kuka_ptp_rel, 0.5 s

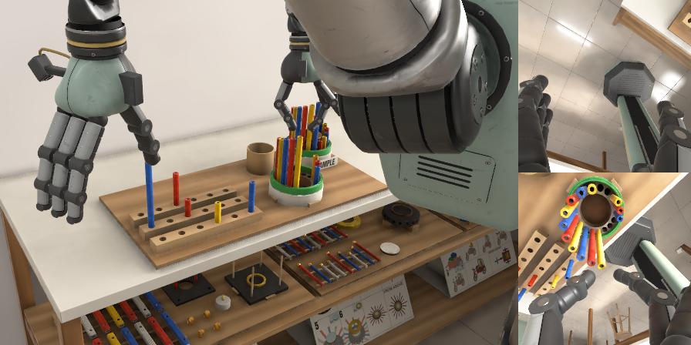R joints 118 60 -120 123 -74 20 -52, 405 -267 201, -14 15 -98, -91 -41 7, 21, tips 0 -20 145, 23 102 129, 0 18 146, -23 99 133. L joints -15 136 27 134 -59 33 -110, 388 290 323, 0 0 -100, 0 -100 0, 126, tips 0 76 145, 23 -74 147, 0 -74 147, -23 -74 147. Torso joints 768. Base. Camera -40 701 633, 43 -78 -46, -86 -51 5

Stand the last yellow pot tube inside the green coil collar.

R: PTP_REL {A1 -9.44, A2 -16.05, A3 4.76, A4 -7.78, A5 7.36, A6 -3.22, A7 14.75}
L: PTP_REL {A1 0.12, A2 -0.07, A3 0.01, A4 0.17, A5 -0.03, A6 -0.03, A7 0.10}
